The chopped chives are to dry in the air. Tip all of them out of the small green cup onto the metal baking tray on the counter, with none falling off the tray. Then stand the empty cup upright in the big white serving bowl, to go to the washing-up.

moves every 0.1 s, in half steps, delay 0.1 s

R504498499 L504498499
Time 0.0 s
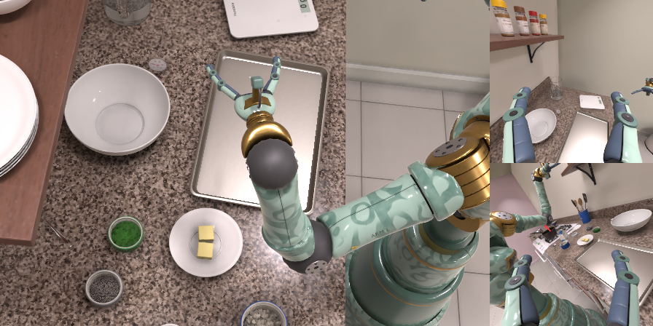C563 R602755482437509423431539561083t500451596i500549597e676773479 L518702395480512597598500521083t500550596i500451597e549755347

L503500500
L498502507496496495500
L489508521492490488500
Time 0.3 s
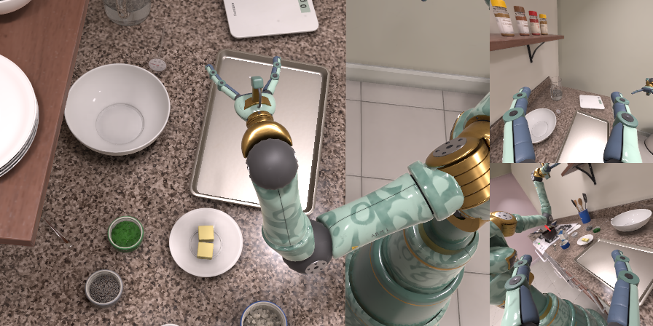C563 R602755482437510423431539561083t500451596i500549597e676773479 L518702395479513597598500521083t500550596i500451597e549755346

L479516534488484481500
L472526544483478475500e500472479
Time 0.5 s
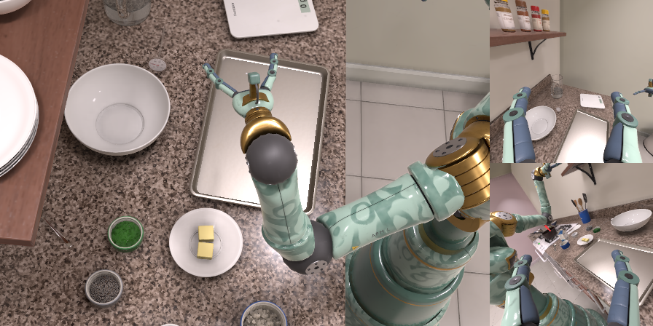C563 R602755482437510423431539561083t500451596i500549597e676773479 L517703397477516596597497524083t500550596i500451597e549754346

L462540547479472473500e504462468
L455558545478464472500e505456466
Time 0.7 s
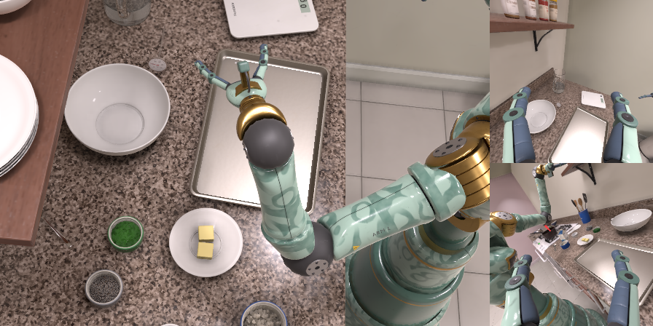C563 R602755482437510423431539561083t500451596i500549597e676773479 L512707403469527591593488535083t500550596i500451597e549749342

L448576538476456470500e503452473
L443594523475452474500e508448469
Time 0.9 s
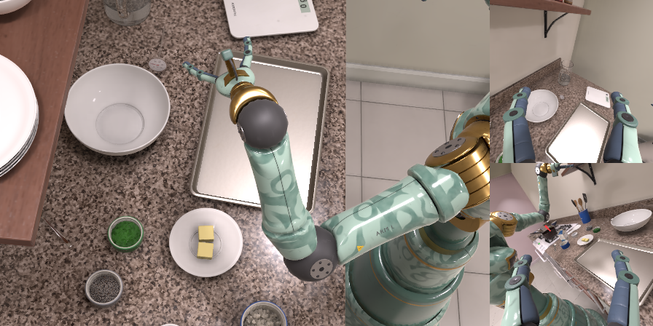C563 R602755482437510423431539561083t500451596i500549597e676773479 L506714408460538583585482549083t500550596i500451597e549744339

L440606505476450479500e509444471
L443612481477450486500e512444471
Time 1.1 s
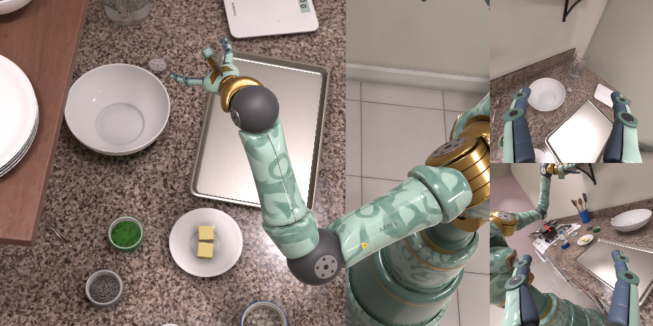C563 R602755482437510423431539561083t500451596i500549597e676773479 L499726410450550571573480565083t500550596i500451597e550738335

L448614456478450490500
L455610433479454494500e514446480
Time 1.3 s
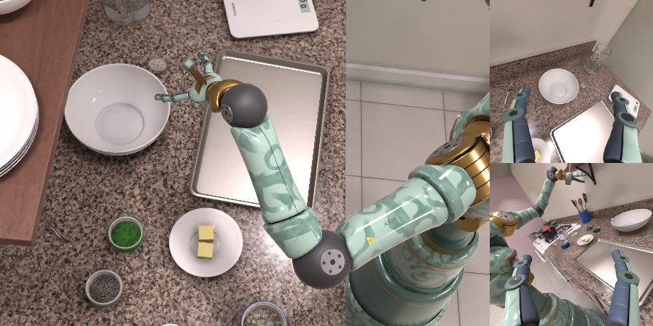C563 R602755482437509423431539561083t500451596i500549597e676773479 L494735408443556560562482576083t500550596i500451597e551734334

L464600417482460497500e517444483
L475584408483466499500e517456485
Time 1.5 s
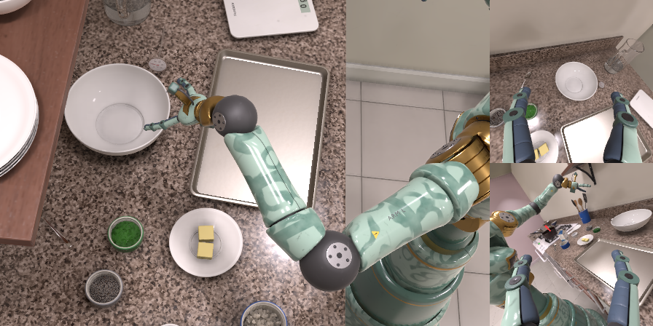C563 R602755482437510423431539561083t500451596i500549597e676773479 L488747402435562544547487587083t500550596i500451597e553728331

L483572408486472499500
L490556416489476499500
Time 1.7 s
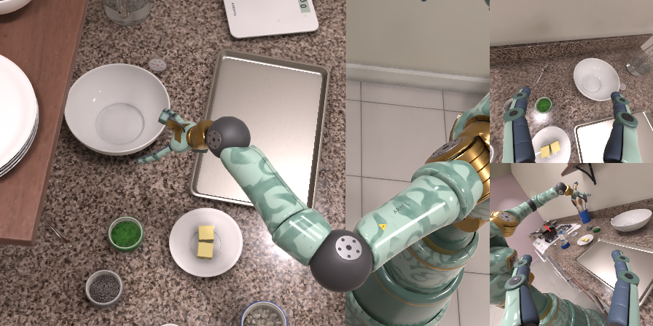C563 R602755482437510423431539561083t500451596i500549597e676773479 L484757391430565531535493593083t500550596i500451597e555722329

L496538429490482501500
L500522449492488499500
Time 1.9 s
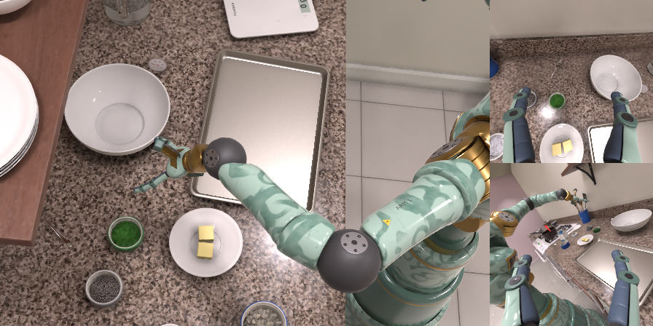C563 R602755482437510423431539561083t500451596i500549597e676773479 L483764380428566520525498597083t500550596i500451597e557718328

L503510473
L503504492
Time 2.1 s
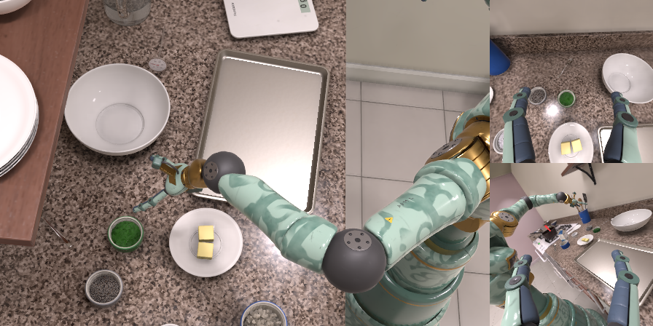C563 R602755482437510423431539561083t500451596i500549597e676773479 L482766375427567516522500598083t500550596i500451597e558717328

hold
hold
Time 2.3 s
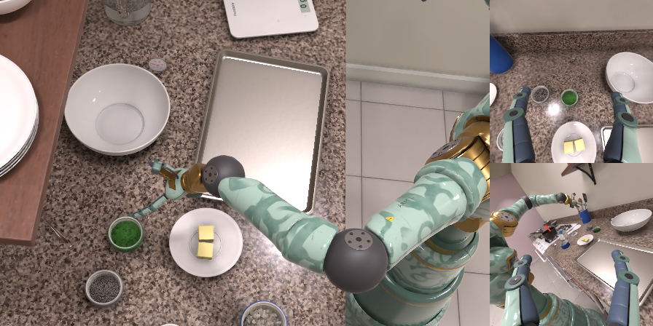C563 R602755482437510423431539561083t500451596i500549597e676773479 L482767375427567516522500598083t500550596i500451597e558717328

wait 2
L504496499
L507496499
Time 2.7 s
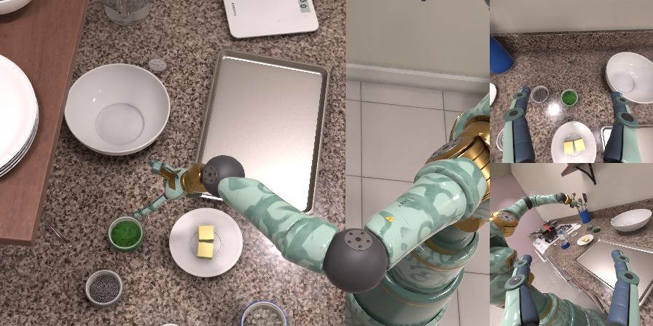C563 R602755482437510423431539561083t500451596i500549597e676773479 L482767375427567516522500598083t500550596i500451597e558717328

L507496499
hold
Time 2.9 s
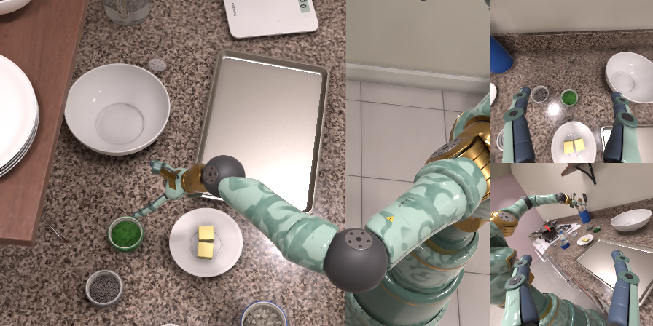C563 R602755482437510423431539561083t500451596i500549597e676773479 L483767375427567516522500598083t500550596i500451597e558716328

hold
R503500500
R503506500 L504504499
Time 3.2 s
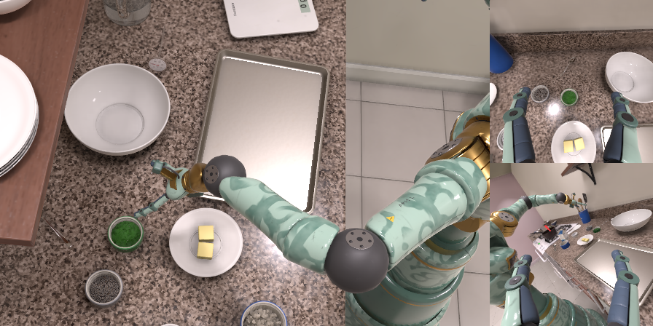C563 R602755482437510423431539561083t500451596i500549597e676773479 L483766375427567516522500598083t500550596i500451597e558716328

R502516499e493520498 L504516499e497518503
R502528499e493536498 L503528500e497534503
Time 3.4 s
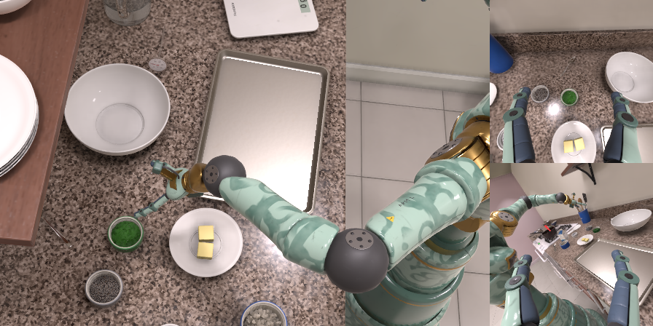C563 R602756482437510423431539561083t500450596i500549597e676775479 L483767375427567516522500598083t500550596i500451597e558717328

R503538500e494544500 L503538500e497544503
R504546499e496548498 L503544500e497546503
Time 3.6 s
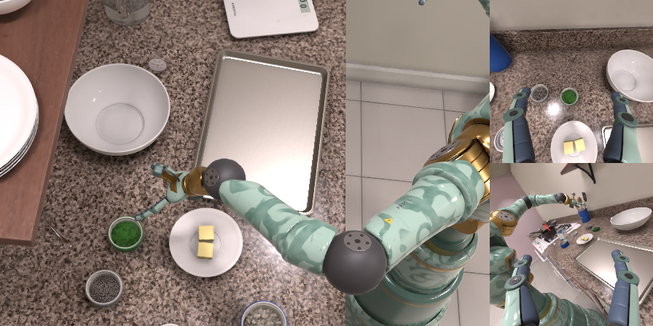C563 R602760482437509423431539561083t500450596i500549597e675779479 L483771375427567516522500598083t500550596i500451597e558722328

R504552499e497550497 L504550499e497550503
R504546499e496548498 L504546499e497548503
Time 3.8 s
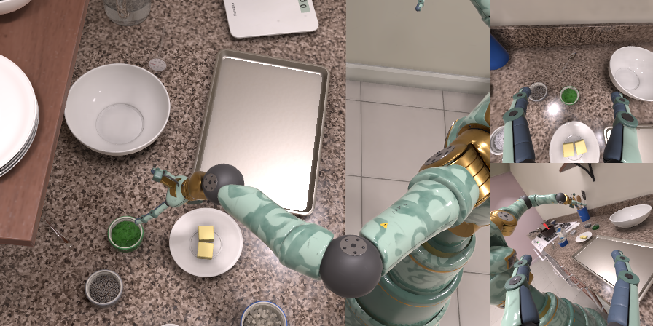C563 R602764482437510423431539561083t500450596i500549597e675782479 L483775375427567516522500598083t500550596i500451597e558724328

R503544500e497546500 L504542499e497546503
R503544500e496544501 L503542497e497544503
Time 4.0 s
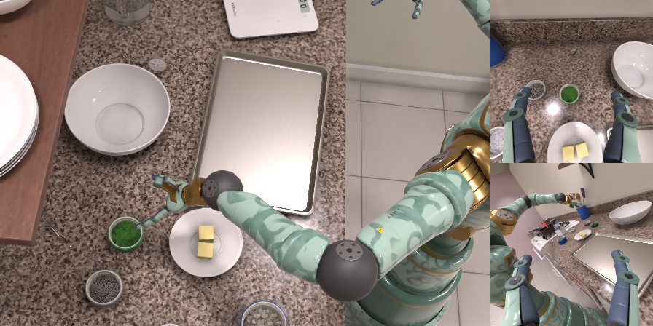C563 R602771482437509423431539561083t500450596i500549597e675790478 L483782375427567516522500598083t500550596i500451597e558732328

R503538500e496542501 L503538500e497542503
R503538497e496542501 L503536500e497540503
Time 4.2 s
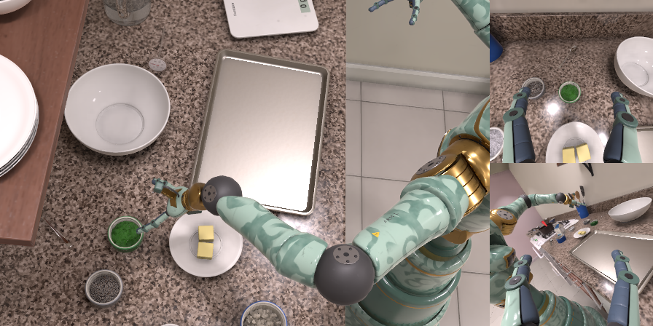C563 R602774482437510423431539561083t500450596i500549597e675793478 L483786375427567516522500598083t500550596i500451597e558734328

R504536499e497542503 L504534499e498540501
R503538500e497542503 L504536499e498542501
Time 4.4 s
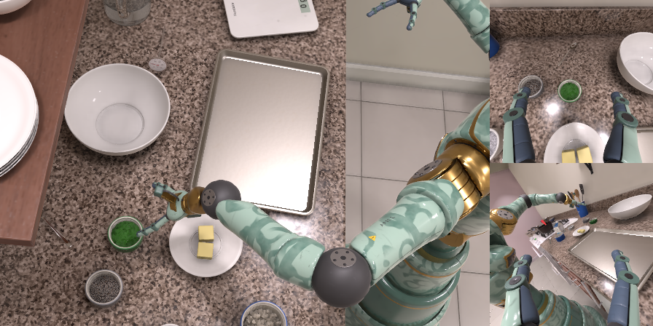C563 R602780482437510423431539561083t500450596i500549597e675800478 L483791375427567516522500598083t500550596i500451597e558740328

R503538500e497542503 L503540500e497542503
R502540499e497542503 L502540499e497540503
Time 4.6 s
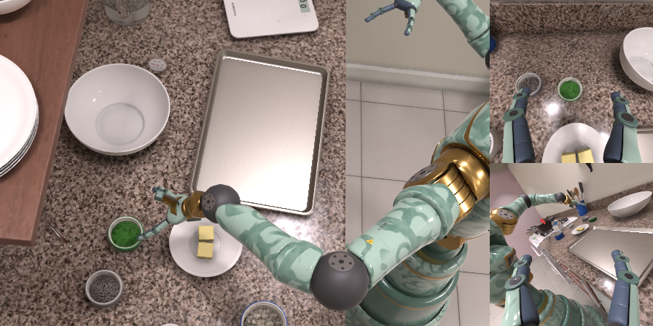C563 R602783482437510423431539561083t500450596i500549597e675802479 L483794375427567516522500598083t500550596i500451597e558742328

R504540499e498544501 L503540497e497540503
R504540499e498544501 L504538499e497542503
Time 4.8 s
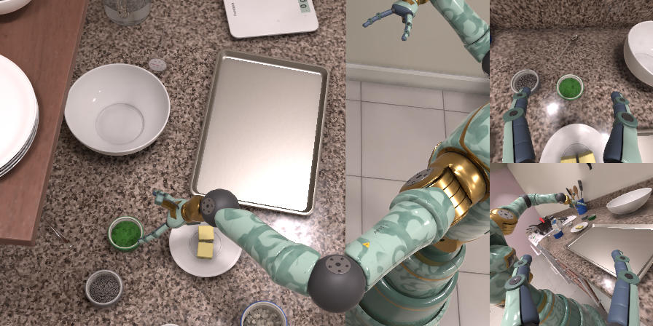C563 R602787482437510423431539561083t500450596i500549597e675807479 L483799375427567516522500598083t500550596i500451597e558746329

R503538500e497544503 L503536500e497542503
R503540500e497544503 L503540500e497542503
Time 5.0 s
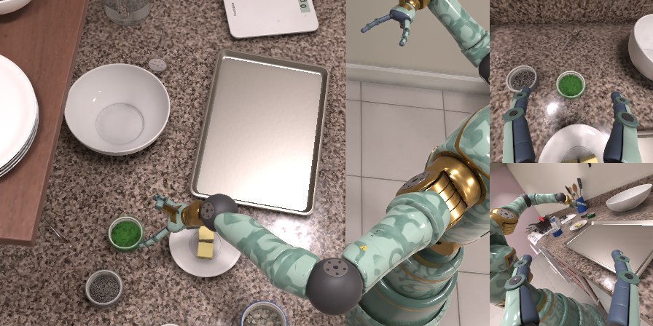C563 R602792482437510423431539561083t500450596i500549597e675812479 L483804375427567516522500598083t500550596i500451597e558751329

R503538497e497544503 L504538499e497540503
R503530497e497540505 L504528499e501536502
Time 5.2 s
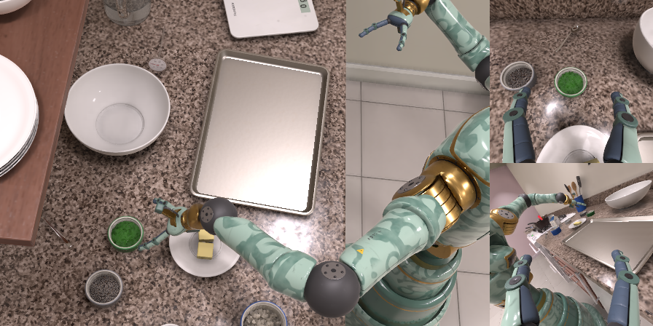C563 R602798482437510423431539561083t500450596i500549597e675819479 L483809375427567516522500598083t500550596i500451597e558757329

R503518500e497530505 L504516499e501528502
Re497514503 L503506500
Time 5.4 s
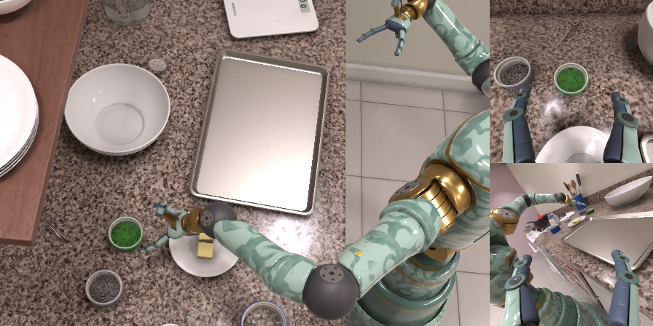C563 R602801482437510423431539561083t500450596i500549597e674822480 L483812375427567516522500598083t500550596i500451597e558760329

R504500499
hold
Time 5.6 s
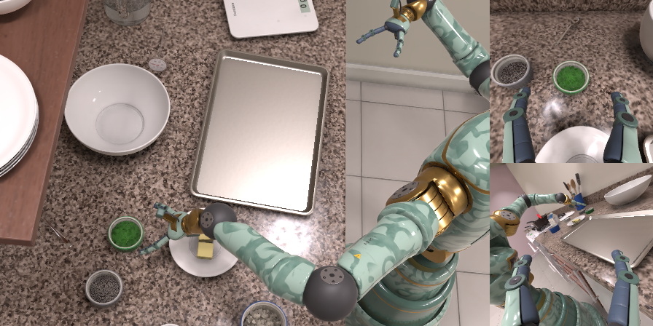C563 R602801482437509423431539561083t500450596i500549597e674823480 L483812375427567516522500598083t500550596i500451597e558760329

hold
hold
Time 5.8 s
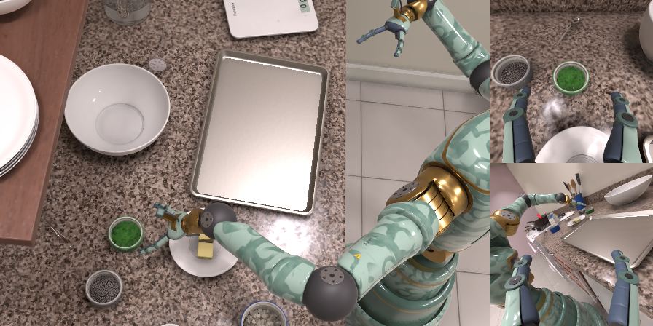C563 R602801482437510423431539561083t500450596i500549597e674823480 L483813375427567516522500598083t500550596i500451597e558760329

L492512499501500502500
L480526502501500504500
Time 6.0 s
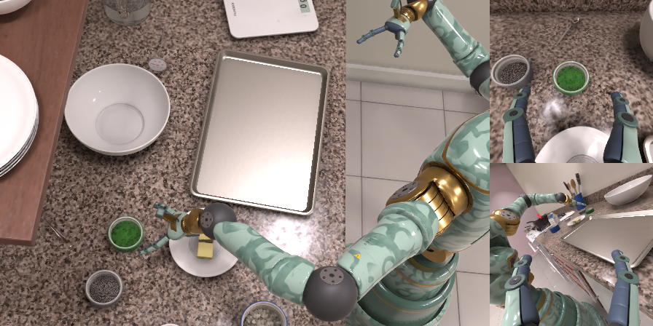C563 R602801482437510423431539561083t500450596i500549597e674823480 L482813375427567516522500598083t500550596i500451597e558760329

L470538505501500504500
L466542506501502504500
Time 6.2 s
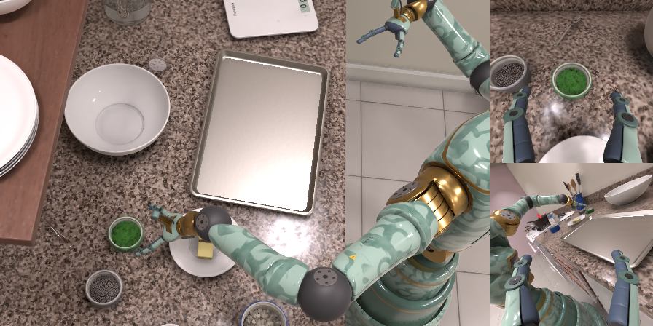C563 R602801482437510423431539561083t500450596i500549597e674823480 L478818376426565517522500598083t500550596i500451597e555766330

L466542506
L471538507500500503500t500496500i500504500
